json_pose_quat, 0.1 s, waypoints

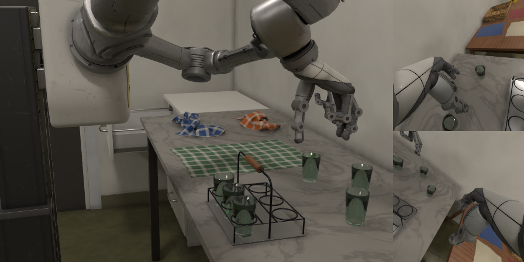R 450 -352 1100, 0 1 -100, 100 1 0, 79, tips 11 4 134, 25 99 136, 7 98 135, -11 43 71. L 650 -2 1038, -14 -15 -98, -74 67 0, 83, tips 11 -5 135, 26 -108 136, 6 -100 136, -11 -44 70. Base. Camera 17 -1043 1319, 26 93 -26, 96 -27 0
{"right": {"position": [0.450, -0.352, 1.100], "rotation": [0.004, -0.702, -0.712, -0.002], "gripper": 0.079, "thumb": [0.011, 0.004, 0.134], "index": [0.025, 0.099, 0.136], "middle": [0.007, 0.098, 0.135], "ring": [-0.011, 0.043, 0.071]}, "left": {"position": [0.650, -0.002, 1.038], "rotation": [0.093, 0.402, -0.910, 0.040], "gripper": 0.083, "thumb": [0.011, -0.005, 0.135], "index": [0.026, -0.108, 0.136], "middle": [0.006, -0.100, 0.136], "ring": [-0.011, -0.044, 0.070]}, "base": [0.000, 0.000, 0.000]}

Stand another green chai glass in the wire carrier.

{"right": {"position": [0.450, -0.351, 1.100], "rotation": [0.005, -0.706, -0.708, -0.003], "gripper": 0.078, "index": [0.025, 0.097, 0.136], "ring": [-0.011, 0.044, 0.070]}, "left": {"position": [0.653, -0.049, 1.022], "rotation": [0.100, 0.412, -0.904, 0.049], "thumb": [0.011, -0.002, 0.134], "index": [0.026, -0.103, 0.136], "middle": [0.006, -0.099, 0.136], "ring": [-0.010, -0.044, 0.071]}}
